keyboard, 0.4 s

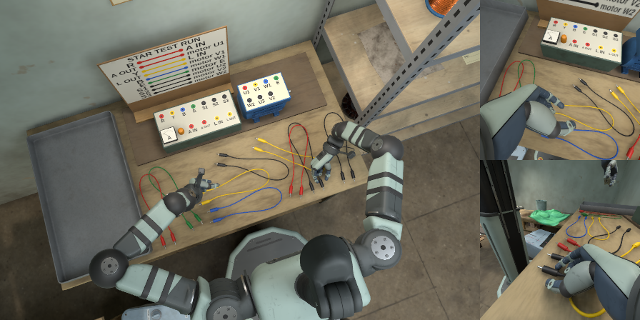R 312 1435 274, 20 71 -68, -96 0 -29, 12, tips 12 22 104, 12 57 106, 5 37 62, -8 34 55. L -97 1256 226, 74 65 18, 66 -65 -38, 17, tips 12 -19 105, 13 -60 105, 6 -37 63, -9 -34 56. Base. Camera 2268, 0 97 24, 100 0 0

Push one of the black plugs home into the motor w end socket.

R> f2 x1
